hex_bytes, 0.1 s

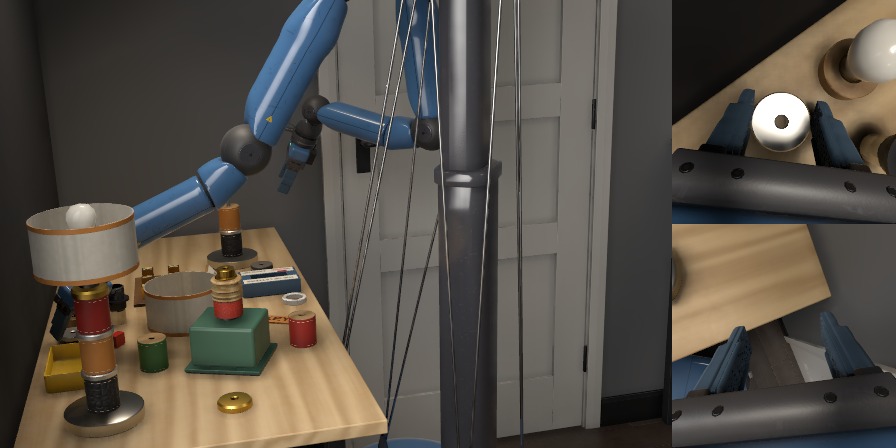R -157 496 2273, -43 87 26, 1 -28 96, 68. L -555 634 1632, -46 83 31, 56 0 83, 56. Base. Camera 659, -1 26 96, 100 4 0

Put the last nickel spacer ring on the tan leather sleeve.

80080080080080080046E87D82973C800800800811800800800
